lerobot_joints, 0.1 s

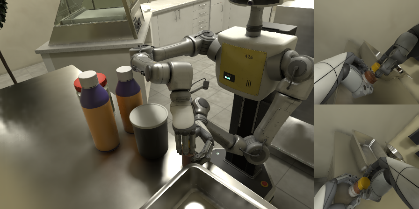R joints 90 29 -61 81 -103 68 -157, 617 130 103, 0 0 -100, 66 75 0, 34, tips 14 24 134, 25 75 136, 6 73 136, -11 70 131. L joints 26 -1 -38 107 -65 -103 137, 612 131 49, 96 8 -25, 8 -100 0, 35, tips 14 -24 134, 25 -75 135, 7 -76 135, -11 -75 131. Torso joints 714. Camera 976 470 610, -49 -66 -57, -76 64 -9
{"right_j1.pos": 89.7, "right_j2.pos": 29.1, "right_j3.pos": -60.7, "right_j4.pos": 81.2, "right_j5.pos": -102.8, "right_j6.pos": 68.2, "right_j7.pos": -157.2, "right_grip.pos": 33, "right_thumb_x.pos": 14.1, "right_thumb_y.pos": 23.6, "right_thumb_z.pos": 134.4, "right_index_x.pos": 25.1, "right_index_y.pos": 75.3, "right_index_z.pos": 135.6, "right_middle_x.pos": 6.2, "right_middle_y.pos": 73.0, "right_middle_z.pos": 136.0, "right_ring_x.pos": -11.1, "right_ring_y.pos": 70.0, "right_ring_z.pos": 131.4, "left_j1.pos": 26.1, "left_j2.pos": -0.5, "left_j3.pos": -38.1, "left_j4.pos": 107.4, "left_j5.pos": -65.2, "left_j6.pos": -102.8, "left_j7.pos": 137.4, "left_grip.pos": 34, "left_thumb_x.pos": 14.2, "left_thumb_y.pos": -24.0, "left_thumb_z.pos": 134.0, "left_index_x.pos": 24.8, "left_index_y.pos": -74.9, "left_index_z.pos": 135.3, "left_middle_x.pos": 6.9, "left_middle_y.pos": -76.2, "left_middle_z.pos": 135.2, "left_ring_x.pos": -10.9, "left_ring_y.pos": -75.2, "left_ring_z.pos": 131.2, "t1.pos": 713.8}

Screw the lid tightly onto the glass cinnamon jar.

{"right_j1.pos": 93.4, "right_j2.pos": 27.4, "right_j3.pos": -63.3, "right_j4.pos": 84.1, "right_j5.pos": -112.9, "right_j6.pos": 76.1, "right_j7.pos": -130.7, "right_grip.pos": 16, "right_thumb_x.pos": 17.7, "right_thumb_y.pos": 54.4, "right_thumb_z.pos": 124.9, "right_index_x.pos": 23.6, "right_index_y.pos": 59.7, "right_index_z.pos": 131.0, "right_middle_x.pos": 6.2, "right_middle_y.pos": 67.0, "right_middle_z.pos": 132.9, "right_ring_x.pos": -11.1, "right_ring_y.pos": 69.6, "right_ring_z.pos": 131.4, "left_j1.pos": 25.6, "left_j2.pos": -0.4, "left_j3.pos": -38.2, "left_j4.pos": 107.0, "left_j5.pos": -65.0, "left_j6.pos": -102.5, "left_j7.pos": 138.2, "left_grip.pos": 20, "left_thumb_x.pos": 17.2, "left_thumb_y.pos": -57.9, "left_thumb_z.pos": 122.8, "left_index_x.pos": 22.7, "left_index_y.pos": -56.4, "left_index_z.pos": 130.2, "left_middle_x.pos": 6.4, "left_middle_y.pos": -65.7, "left_middle_z.pos": 132.3, "left_ring_x.pos": -11.1, "left_ring_y.pos": -69.9, "left_ring_z.pos": 129.7, "t1.pos": 716.4}
